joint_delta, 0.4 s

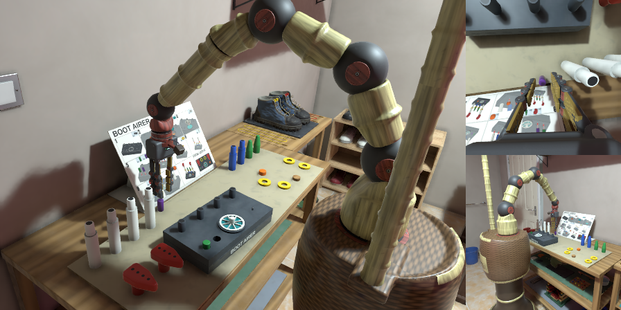R joints -13 29 29 79 2 44 12, 650 147 109, -2 3 -100, 3 100 2, 36. Torso joints 252. Camera -84 816 741, 51 -73 -45, -80 -60 6

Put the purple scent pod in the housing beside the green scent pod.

R506538497468497491495500
